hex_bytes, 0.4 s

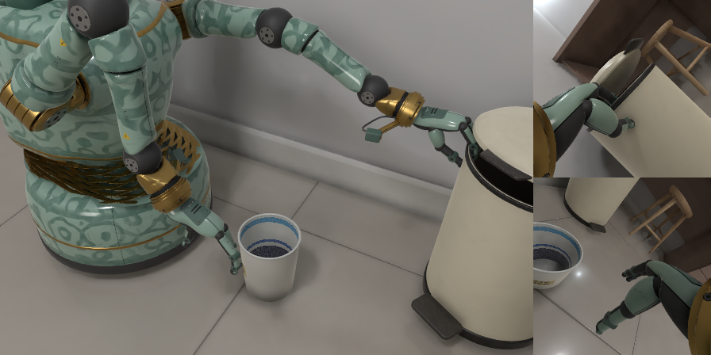R -95 616 545, 0 100 0, 88 0 -48, 81, tips 13 -10 103, 18 89 104, 3 90 105. L 342 520 671, 54 78 -33, -68 63 37, 3, tips 13 -27 103, 17 -45 102, 2 -41 104. Camera 839, 0 64 77, 100 0 0

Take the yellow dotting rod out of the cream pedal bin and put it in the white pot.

8007FF7FA8008007FF00080080080080080080080080080081393F6D083E80981DFFF800800800800800800800800800
